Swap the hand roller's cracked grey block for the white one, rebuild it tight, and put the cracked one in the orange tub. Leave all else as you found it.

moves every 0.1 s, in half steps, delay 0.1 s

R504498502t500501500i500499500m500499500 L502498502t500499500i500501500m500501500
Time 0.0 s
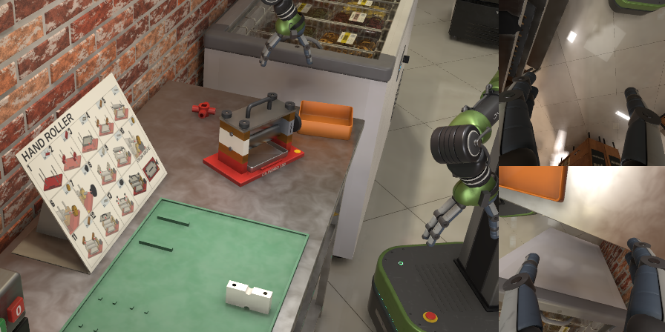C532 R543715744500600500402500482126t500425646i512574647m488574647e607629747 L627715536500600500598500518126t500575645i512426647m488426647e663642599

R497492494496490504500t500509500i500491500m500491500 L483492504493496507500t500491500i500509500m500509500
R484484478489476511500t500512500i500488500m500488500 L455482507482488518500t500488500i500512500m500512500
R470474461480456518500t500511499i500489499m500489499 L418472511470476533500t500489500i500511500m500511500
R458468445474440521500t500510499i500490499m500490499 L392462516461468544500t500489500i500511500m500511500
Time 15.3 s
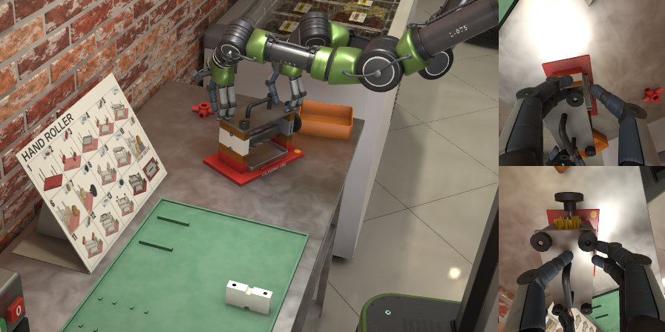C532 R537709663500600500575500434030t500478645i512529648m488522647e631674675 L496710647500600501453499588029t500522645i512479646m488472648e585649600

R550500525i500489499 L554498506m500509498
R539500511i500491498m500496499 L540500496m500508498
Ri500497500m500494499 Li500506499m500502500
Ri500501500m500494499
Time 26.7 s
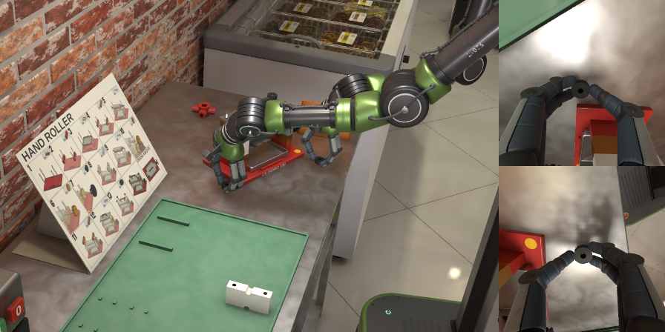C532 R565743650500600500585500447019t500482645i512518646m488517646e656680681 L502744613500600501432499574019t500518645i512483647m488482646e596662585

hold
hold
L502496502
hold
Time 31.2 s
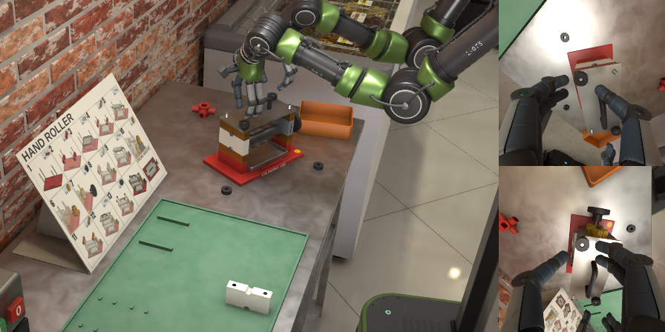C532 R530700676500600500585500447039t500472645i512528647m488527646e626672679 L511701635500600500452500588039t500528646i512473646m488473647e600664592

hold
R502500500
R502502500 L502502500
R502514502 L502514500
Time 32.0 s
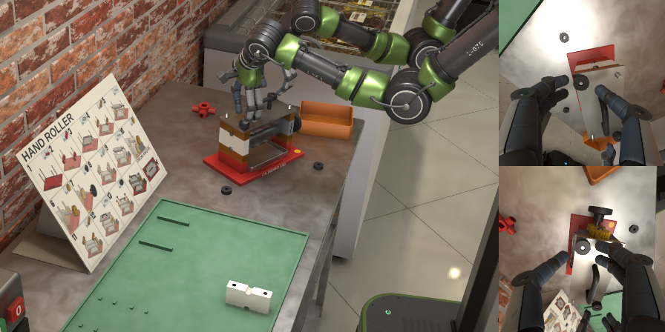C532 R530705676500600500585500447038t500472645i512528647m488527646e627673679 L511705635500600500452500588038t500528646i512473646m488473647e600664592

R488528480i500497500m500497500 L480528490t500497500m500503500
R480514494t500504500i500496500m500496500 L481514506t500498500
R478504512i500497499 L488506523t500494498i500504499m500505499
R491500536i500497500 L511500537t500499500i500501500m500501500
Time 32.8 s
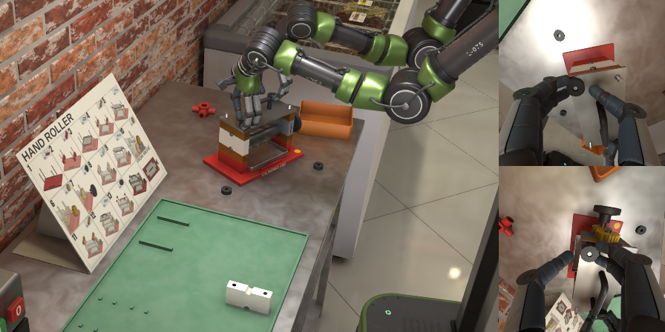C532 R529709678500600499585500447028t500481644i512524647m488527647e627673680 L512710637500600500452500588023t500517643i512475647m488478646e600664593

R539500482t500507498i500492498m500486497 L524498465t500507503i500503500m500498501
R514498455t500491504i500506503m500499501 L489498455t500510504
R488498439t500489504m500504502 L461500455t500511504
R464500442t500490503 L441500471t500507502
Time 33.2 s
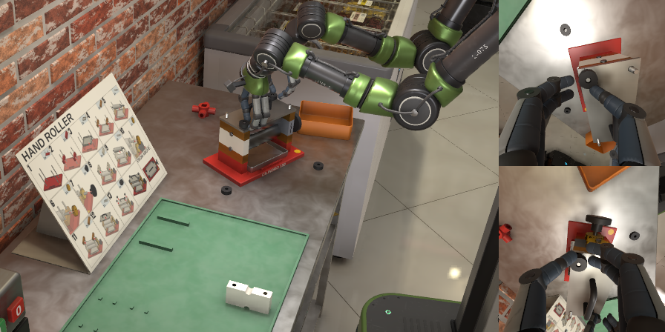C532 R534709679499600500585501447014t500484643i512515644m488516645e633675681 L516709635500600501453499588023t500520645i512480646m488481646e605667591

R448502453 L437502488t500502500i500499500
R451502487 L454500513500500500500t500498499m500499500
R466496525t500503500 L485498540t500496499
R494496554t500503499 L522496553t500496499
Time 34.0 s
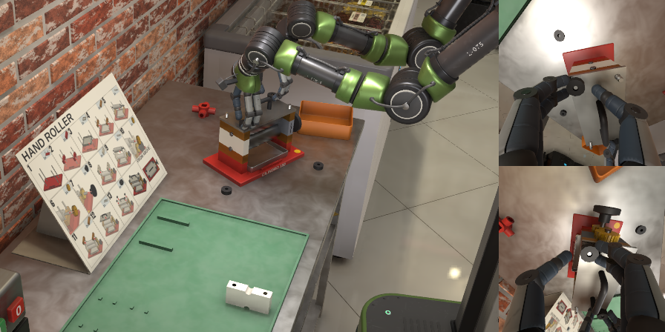C532 R529709678499600499585500447032t500477645i512525647m488527648e627673680 L512709637500600500453500588032t500523646i512474647m488476647e600664593

R539502478i500497499m500493498 L521500461i500506499m500502500
R513500451i500501501m500496499 L487498452
R488498437m500499500 L460500453i500501500m500499500
R463498446 L444500472
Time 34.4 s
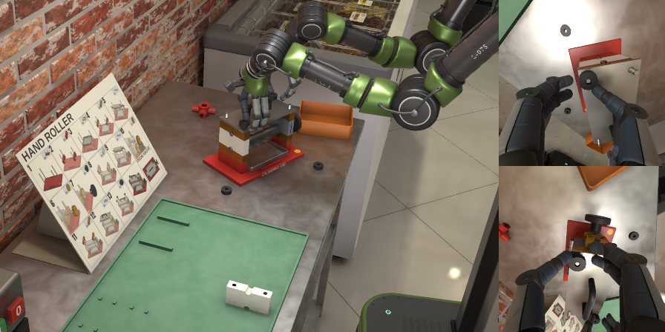C532 R534710677499600500585501448028t500476645i512520646m488521646e633675680 L515710634500600501453500588029t500525646i512479646m488479646e605667591

R450498461 L439500489t500495499
R453500491t500508499 L458500516t500494499
R466496525 L485496540
R494496552t500501500 L522496551t500499500
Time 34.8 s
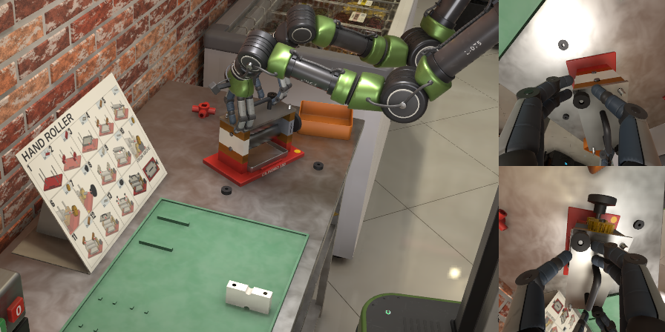C532 R527710672500600500585500448027t500478645i512521647m488521646e626672678 L506710632501600501453500588027t500522646i512479647m488478646e598662591

R519498566 L548496548
R542500559 L563498531t500501500m500505499
R553500541i500488497 L563498510m500508499
R551500509i500490497 L546500483m500507499
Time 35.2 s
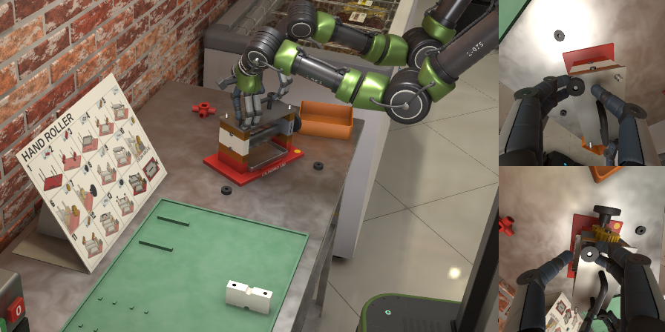C532 R529709678500600499585500448031t500478645i512525648m488527648e627673680 L512709637500600500453500588030t500522646i512474648m488476647e600664593

R539500478i500497499m500493498 L521500461i500505499m500502500
R513500451i500501500m500496499 L487498452
R488498437i500502501m500499500 L460500453m500499500
R463498446 L444498472
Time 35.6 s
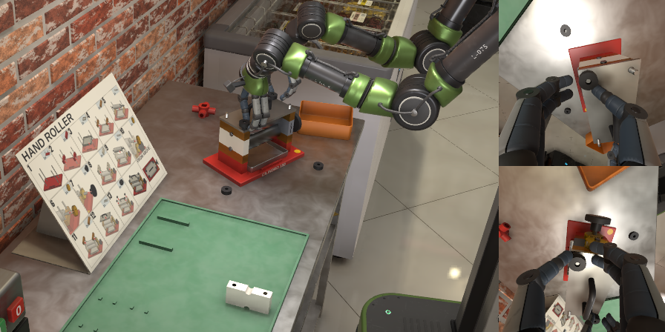C532 R534709678499600500585501448027t500476646i512520646m488521646e633675680 L515709634500600501453500588029t500525646i512479647m488480647e605667591

R449500459 L439500489t500495499m500499500
R453500491t500507498 L458500516t500494499
R466498525 L485498540
R494496552t500501500 L522496551t500499500
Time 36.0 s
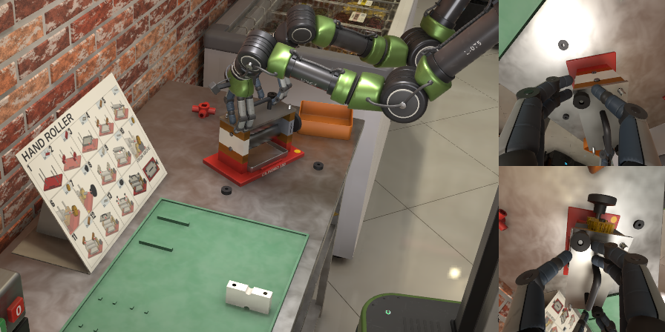C532 R527710672500600500585500448027t500477645i512521647m488521647e626672678 L506710632501600501453500588027t500522646i512479647m488479647e598662591

R518498564 L546496548t500501500
R538498552i500493499 L558498528t500501500
R545500532i500488498 L552498508m500508498
R536500518i500489497 L538500497m500507498
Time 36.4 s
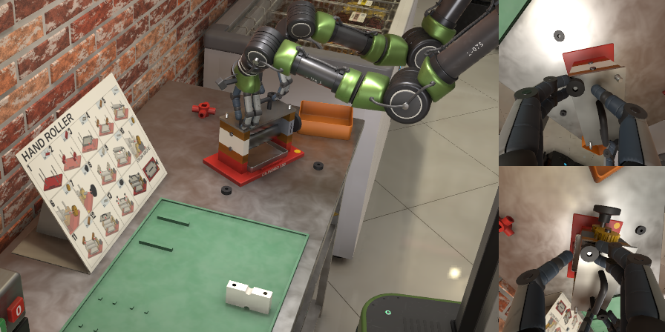C532 R529709678500600499585500448031t500478645i512525648m488526648e627673680 L511709637500600500453500588031t500523646i512474648m488476647e600663593

R524502508i500496499m500494499 Li500505499m500502500
Ri500501500m500495499 L511498496i500505499
Rm500495499 Li500504499m500499501
Li500504499m500499500
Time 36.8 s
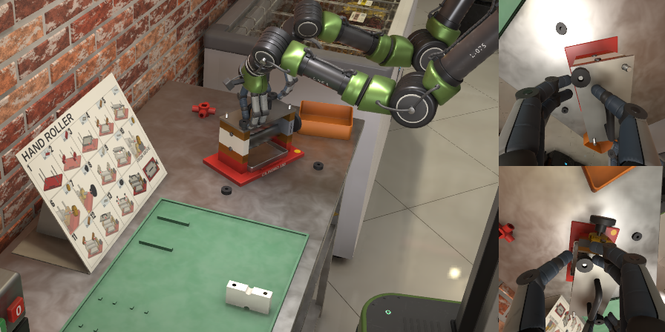C532 R532709680499600500585500448026t500478645i512520646m488522647e631674681 L515709637500600500453500588027t500523646i512477647m488479647e604666592

hold
Rm500498499
Li500502499
hold
L502500498
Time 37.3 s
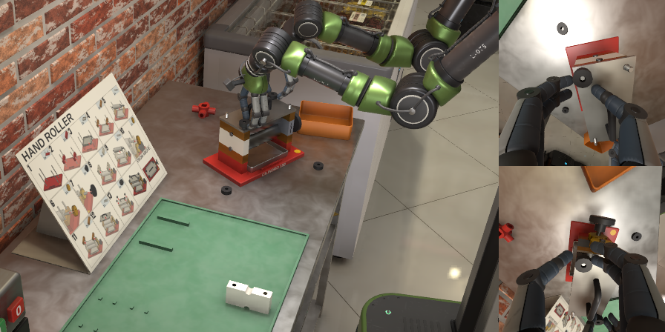C532 R532709680500600500585500448026t500478645i512521646m488520646e631674681 L515709637500600500453500588027t500523646i512480646m488478646e604666592

Li500501500
Rm500499499
Rm500499500
Li500500499
Rm500499500 Li500499500
Rm500499500
R507498493m500499500 L502498491
R517498481m500499500 L506498477
R516498464m500500499 L497498462
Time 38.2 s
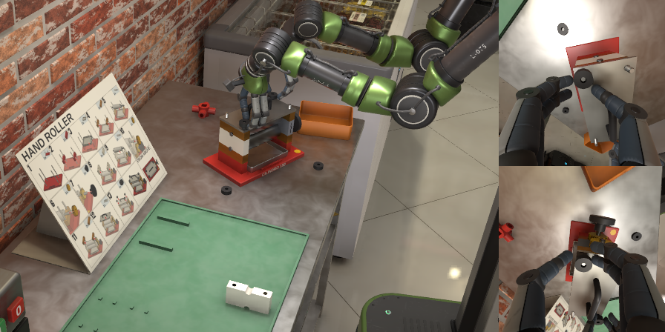C532 R533709680500600500585500448026t500478645i512521646m488521647e631674681 L515710636500600500453500588027t500523646i512479646m488478646e604666592

R500498449m500501500 L475498456
R478496447 L455498466
R456498453 L439498481t500494499
R450500475t500508498 L447500502t500492498
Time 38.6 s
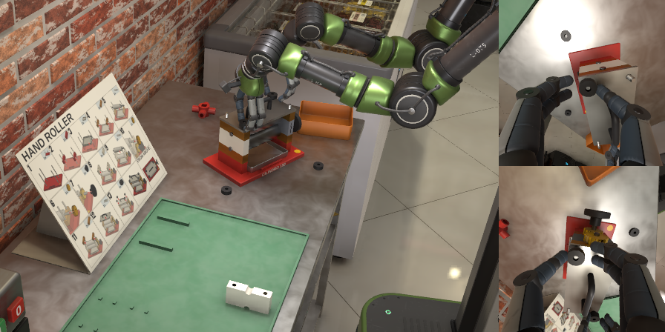C532 R532709675499600500585501447032t500471647i512521646m488521646e631674679 L512709632500600500453500588033t500528647i512479646m488478646e603666590

R457498508t500507498 L471498528t500492498
R479498539t500502499 L503496546t500498499
R506496562t500499500 L534496552t500501500
R532498563t500499501 L556496540t500502501
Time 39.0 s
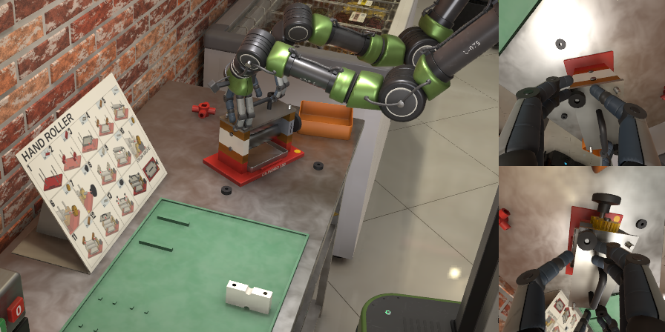C532 R526709673500600500585500448027t500479645i512525647m488521646e625672678 L506710633500600501453500588025t500521645i512479646m488477647e597662592

R550500552i500490498 L567498522m500506499
R553500524i500488498 L556498495m500508498
R546502493m500493499 L535500471m500503499
R525500463i500499500m500494499 L504500455i500504499
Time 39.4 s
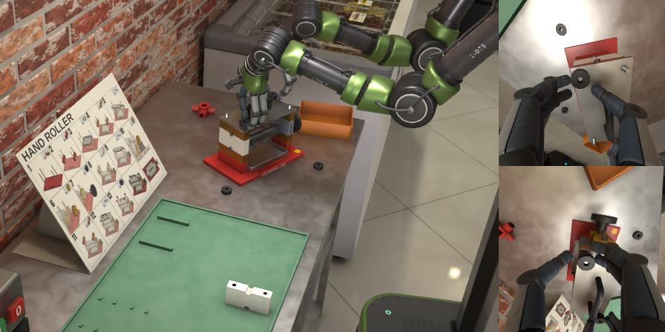C532 R532709680499600500585500448028t500478646i512520646m488524647e630674681 L515709637500600500453500588028t500523646i512477647m488479646e603666592

R501500441i500502501m500498500 L472500448i500501500m500499501
R474498440 L450498461
R454498452 L437498480
R450500475 L445500502t500493498
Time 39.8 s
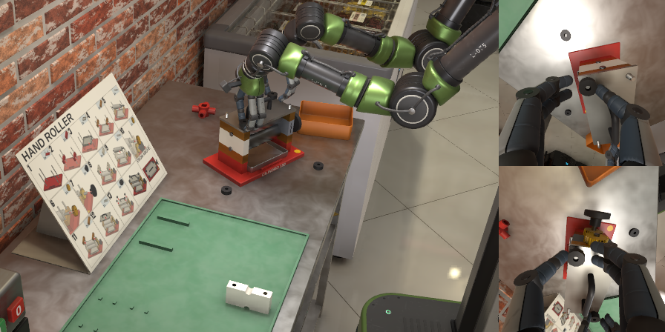C532 R532709675499600500585501447032t500472647i512521647m488521647e631674680 L512709633500600501453500588033t500528647i512479646m488478647e603666590

R459498508t500507498 L471500528t500494498
R481496538t500502499 L503496546t500498500
R505496560 L536496552t500501500
R530498563i500496499 L556496540
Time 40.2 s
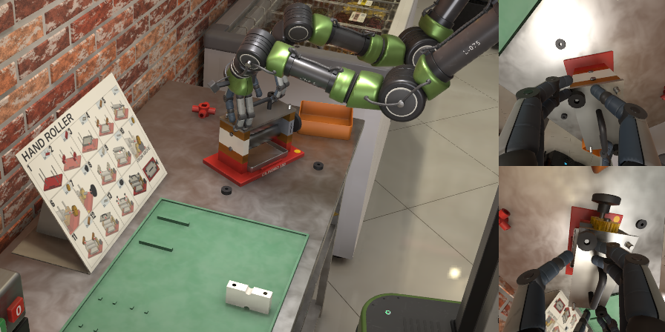C532 R526709673500600500585500448029t500478645i512528648m488521647e625672678 L507709634500600500452500588028t500522645i512479647m488475648e597662592

R548500552i500490498 L567498522t500501500m500506498
R552500525i500488497 L554498496m500508498
R548502493 L535500469i500505499m500503499
R525500463t500499500i500499499m500494498 L504500455i500505499
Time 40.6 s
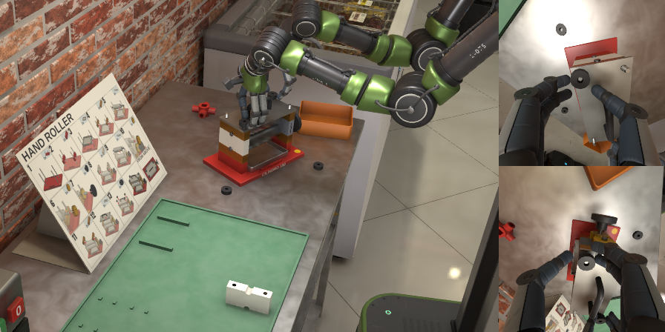C532 R532709680499600500585500448027t500478645i512520646m488524647e630674681 L515709637500600500453500588028t500523645i512477647m488479646e603666592

R501500441i500502500m500498499 L472500448i500501499m500499500
R474498440i500502501 L450498461
R454498452t500502500 L437498480i500499500
R450500475t500507499m500501500 L447500502t500493499
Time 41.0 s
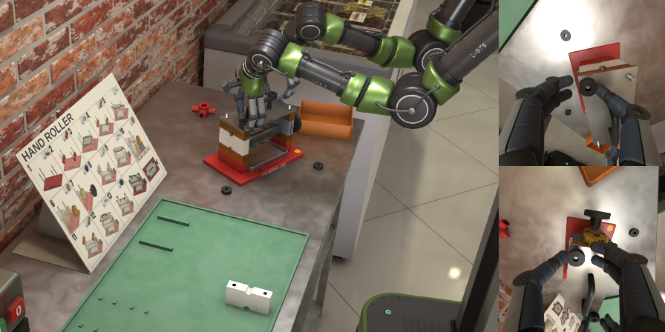C532 R532709675499600500585501447032t500471646i512521646m488521646e631674680 L512709632500600500453500588032t500528646i512479646m488478646e603666590

R459498508t500507499 L471500528t500493499
R479496539t500502500 L503496546t500498500
R505496560 L534496552
R530498563t500499500 L556496540t500501500
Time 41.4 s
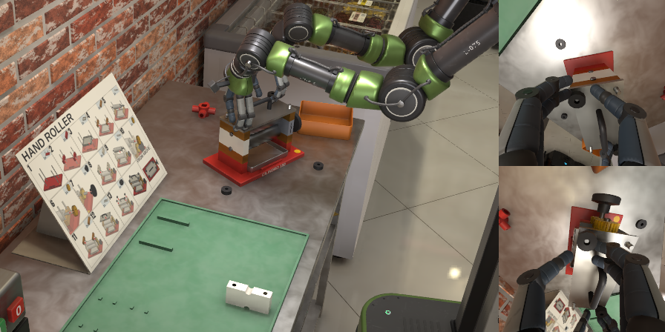C532 R526709673500600500585500448029t500478645i512528648m488522646e625672678 L507709634500600500452500588028t500521645i512478646m488475647e597662592

R548500552i500490498 L567498522t500501500m500506499
R551500523i500488497m500499500 L556498495i500501500m500508499
R545502491i500494498m500493499 L535500469i500505499m500504499
R525500461i500499500m500493499 L501500453i500505499m500501500
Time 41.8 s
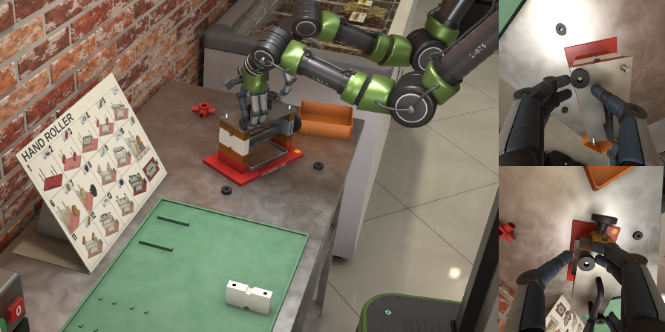C532 R532709681499600500585500448028t500478645i512520646m488524647e630674681 L515709637500600500453500588028t500522645i512476647m488479647e603666592

R501500441i500502501m500498500 L471500446i500502500
R479498445 L454498464m500499500
R465498466 L453500487
R472500491i500502500m500502500 L471500506i500498500m500498500
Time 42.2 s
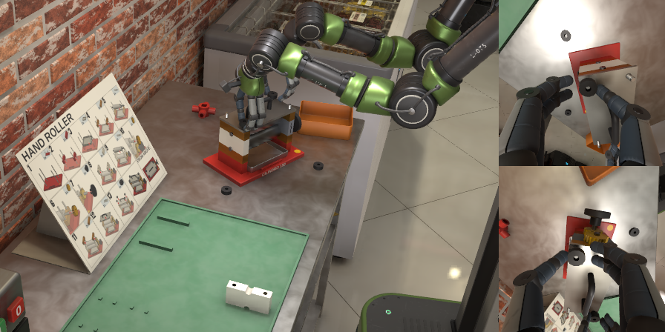C532 R532709675499600500585501448032t500471646i512521647m488521647e631674679 L512709632500600501453500588032t500528647i512479647m488479646e603666590

R489498514t500506499 L499498518t500495499
R505496524t500501500m500501500 L518494521i500499500
R510496520 Lt500501500
Rt500499500 Lt500501500
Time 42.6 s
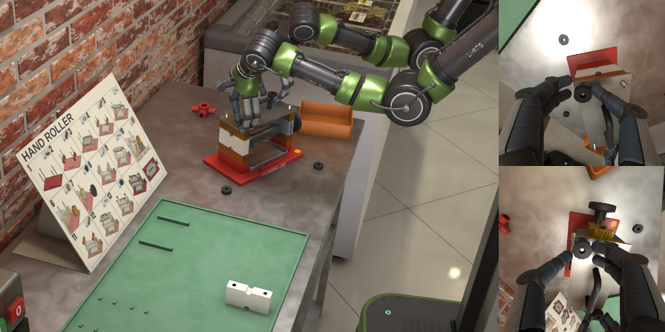C532 R529709675500600500585500448028t500477645i512522647m488523647e628673679 L510709633500600501453500588028t500523645i512478647m488477646e600664591

hold
Rt500505500i500495500m500495500 Li500505500m500505500
hold
Rt500505500i500495500m500495500 Li500505500m500505500
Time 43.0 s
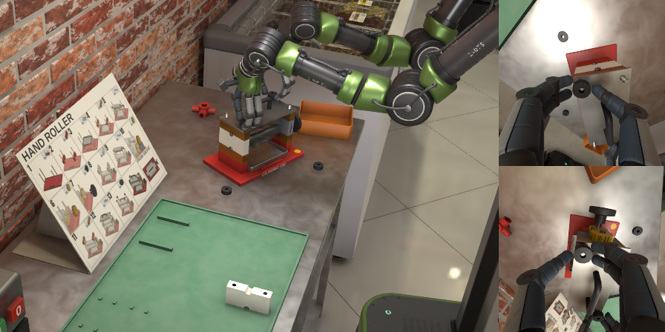C532 R530709676500600500585500448024t500479646i512521647m488520647e629673679 L511709634500600500453500588027t500524646i512480647m488479647e601664591

Rt500501500i500499500m500498500 Li500505500m500505500
R504498501t500505498i500496498m500497499 Lt500497499i500502499m500501499
Rt500510496i500492497m500494497 Lt500492498i500504499m500504499
Rt500513494i500489496m500491496 Lt500487496i500507497m500507497
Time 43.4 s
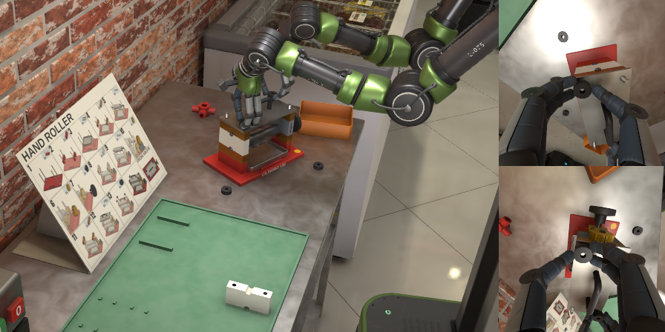C532 R530709676500600500585500448020t500481645i512519647m488518647e629673679 L511709634500600500453500588022t500523645i512484646m488483646e601665591

Rt500512495 L502500500t500487496i500509497m500509497
Rt500507498i500492498m500495499 Lm500510496
Li500509497
Lm500511497
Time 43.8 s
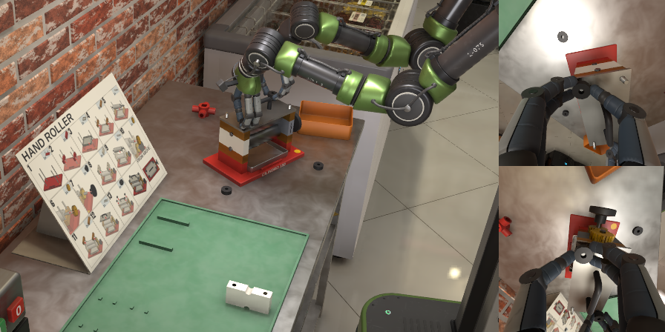C532 R530709676500600500585500448019t500482645i512519647m488517646e629673680 L511709634500600500453500588018t500520645i512485646m488483646e601665591

R502500500 Lt500491497i500507497m500509497
Lt500493498i500505498m500507498
hold
hold
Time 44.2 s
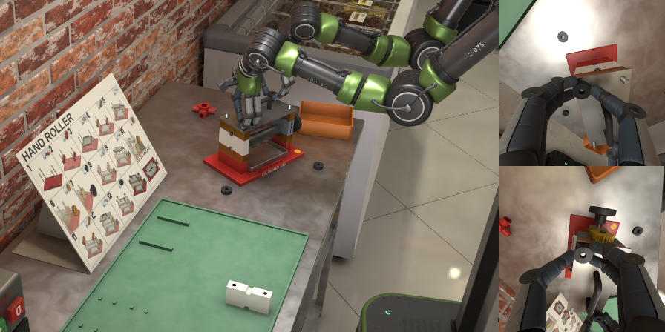C532 R530709676500600500585500448019t500482645i512519647m488517646e629673680 L511709634500600500453500588019t500520645i512485646m488483646e601665591

R502498500
R502494500 L502496500
R502492500 L502492500
R502488500 L502488500
R504486499 L502486500
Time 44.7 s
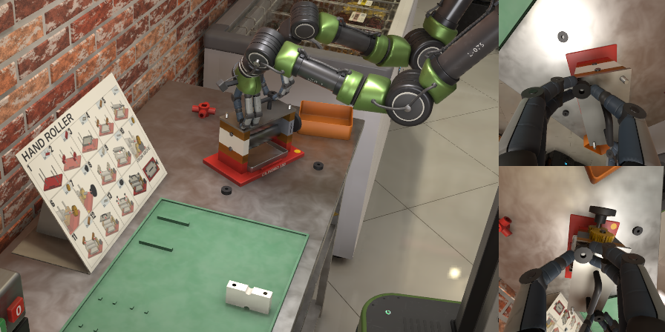C532 R530709676500600500585500448019t500482645i512519647m488517646e629673679 L511709634500600500453500588019t500520645i512485646m488483646e601664591

L504488499
hold
R502496500
hold
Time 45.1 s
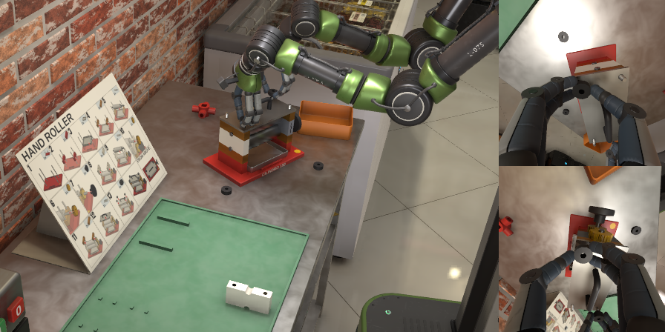C532 R530707676500600500585500448019t500482645i512519647m488517646e629673679 L511707634500600500453500588019t500520645i512485646m488483646e601664591

hold
R502474502500502500500 L502474498500498500500
R504454509500506500500 L504454491500496500500
R505456538500510500500 L509454462500490500500
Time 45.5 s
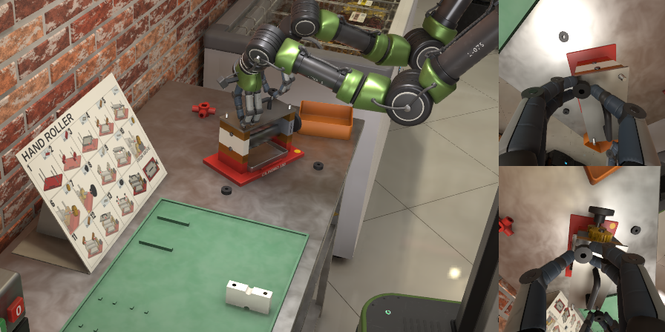C532 R530706676500600500585500448019t500482645i512519647m488517646e628673679 L511706634500600500452500588019t500520645i512485646m488483646e601664591

R507478570500516500500 L517478430500484500500
R509516598500518500500 L522516402500482500500
R509548610500518500500 L526550391500482500500
R509576610500516500500 L526576389500484500500
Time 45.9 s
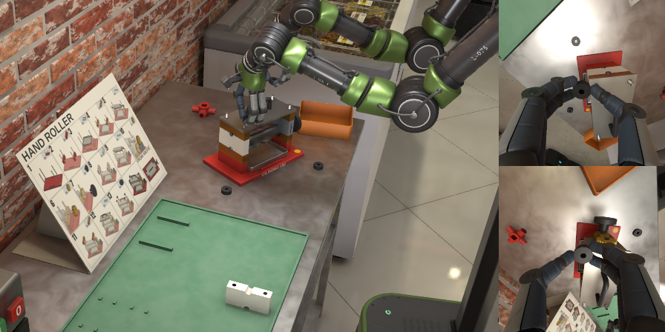C532 R531703686499600499581500441019t500482645i512519647m488517646e628673681 L513703624500600501446499584019t500520645i512485646m488483646e604667588

R508592606500516500500 L525592395500486500500
R508606594502516500500t500508497i500491497m500494498 L521604406498486500500
R505616580502516502500t500510497i500490497m500493498 L519616419498486500500
R506626564502516502500t500511496i500489496m500492497 L516626436498484500500
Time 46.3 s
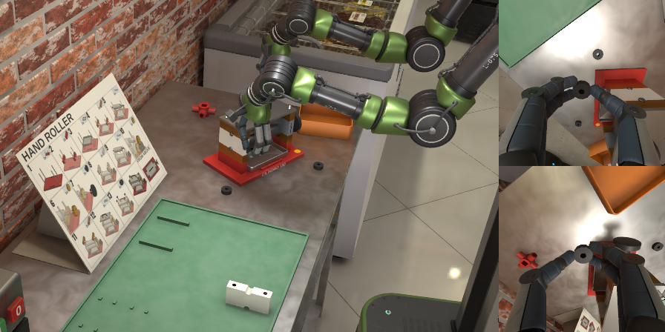C532 R531717702500600499576499434019t500482645i512519647m488517646e630674686 L516717609500600501440499580019t500520645i512485646m488483646e611671581

R505630548500516502500 L513632451500484500500
R506622531500514502500 L510622468500486500500t500491497i500506498m500509497
R503604518500510502500 L508604480500490500500t500490497i500507498m500510497
R504570509 L506570491t500489496m500511496
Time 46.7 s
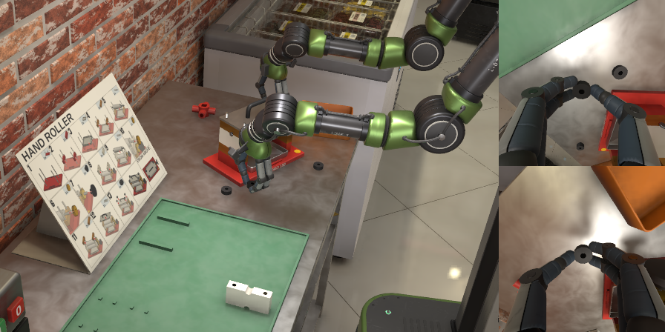C532 R532737710500600500570500429018t500482645i512518646m488517646e630674688 L518737601501600501433500575019t500520645i512485646m488483646e615673579

R503538504500504500500
Li500507497
hold
hold
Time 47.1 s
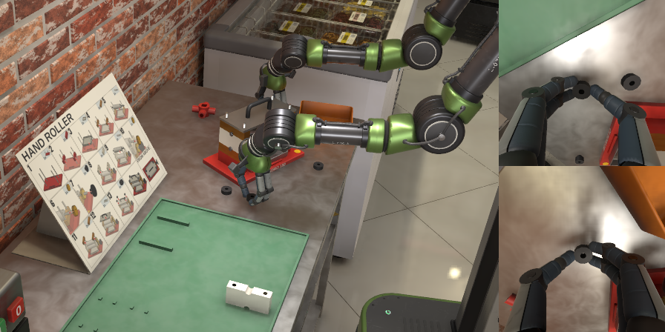C532 R532743710500600500569500427018t500482645i512518646m488517646e629674688 L518743601500600500432500574018t500520645i512485646m488483646e615673579

hold
R502508500502500502500 L500510498500498500500
R502518500 L500520498
R502522500 L500524498498498502500
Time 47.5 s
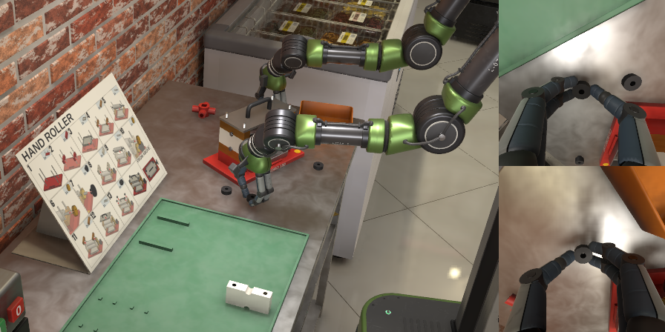C532 R532744710500600500568500427018t500482645i512518646m488517646e629674688 L518744600500600500432500573018t500520645i512486646m488483646e615673579

R502520500t500508497i500491497m500494498 L500520498t500492497i500505498m500508497
Rt500503499i500497499m500498499 Lt500497499i500502499m500503499
Rt500499500i500501500m500501500 L502504500500500500500t500501500i500499500m500499500
Rt500498500i500502500m500502500 Lt500502500i500498500m500498500
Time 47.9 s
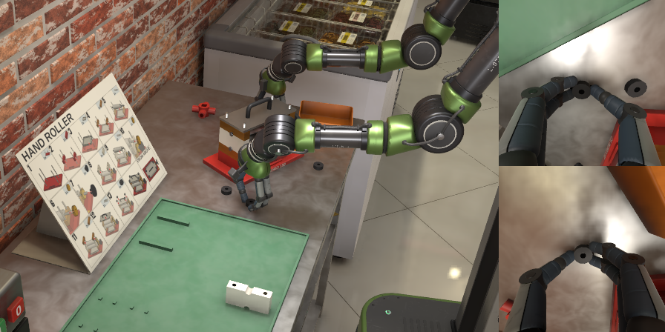C532 R532747710499600501568501427019t500482645i512519647m488517646e629673688 L518747600500600500432500573019t500520645i512485646m488483646e615673579

Rt500497500i500503500m500503500 Lt500503500i500497500m500497500
Rt500496500i500504500m500504500 Lt500504500i500496500m500496500
Rt500492500i500507500m500508500 Lt500507500i500490500m500492500
Lt500505501i500491501m500493500
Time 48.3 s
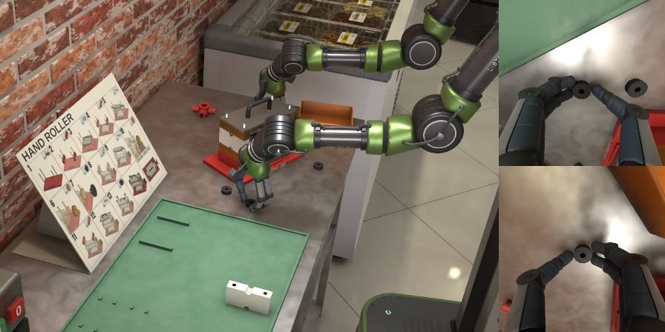C532 R532747710499600501568501427027t500478645i512523647m488521646e629673688 L518747600500600500432500573027t500524645i512481646m488479646e614673579

hold
Rm500503500
Lm500499500
Li500499500
R502496500t500495501i500505500m500505501 L502496500t500496500i500504500m500504500
R502484500t500487501i500513500m500513501 L502486500t500497500i500502500m500502500
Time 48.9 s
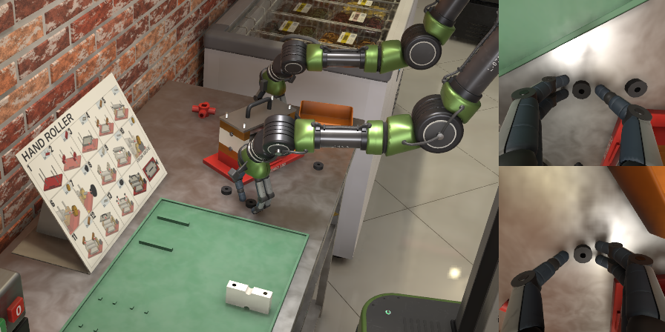C532 R532747710499600501568501427039t500472645i512528647m488527646e629673688 L518747600500600500432500573038t500529646i512473647m488473646e614673579

R502468500t500479500i500520500m500520500 L502470502t500493498i500506499m500505499
R506438497t500475500i500525500m500525500 L501436506498500498500t500498500i500501500m500501500
R508408490t500478499i500522499m500522499 L503402516495500497500t500494498i500505499m500504499
R513386481 L502378532493500493500t500501501i500500501m500501501
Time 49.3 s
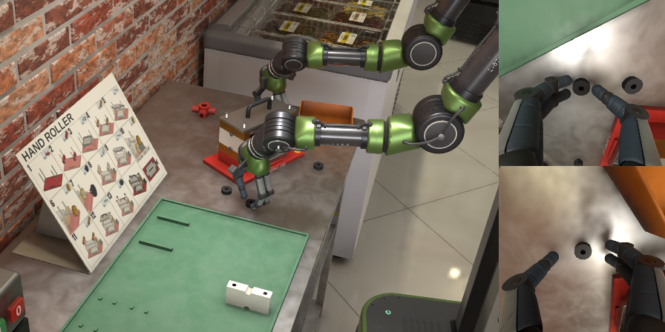C532 R532744710499600501568501427078t500452646i512547647m488546647e630674688 L518744600500600500432500573029t500523645i512478646m488477646e615673579

R519376470500502500500 L505368548490498492500t500497500i500503500m500503500
R525374459t500498500i500503500m500503500 L504366562490498488500t500502501i500499500m500499500
R531378449 L506368572488498488500i500499500m500499500
R538390434500502498500 L504368577488498488500
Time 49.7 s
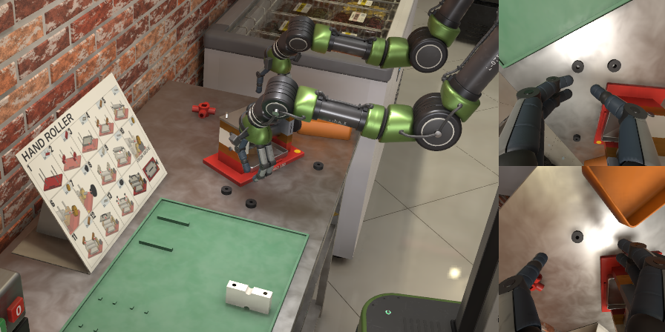C532 R534726707499600501568501427105t500438645i512560646m488560646e633675687 L518725606504600496431506573025t500521645i512479646m488479646e614672581

R546408422 L505372578488498488500
R547434418 L504376585487500486500
R544460422500502498500 L506386595487500484500
R532480445 L505408611485500485500
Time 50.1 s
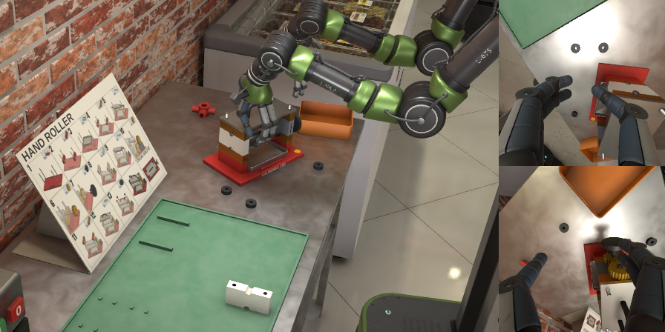C532 R539712698499600501567501426106t500438645i512561646m488561647e636676684 L519708616509599490431513571028t500523645i512478647m488478646e606668588

L506434627485498485500
L506468639485498487500
L507494641485498487500
L508508629488500488500
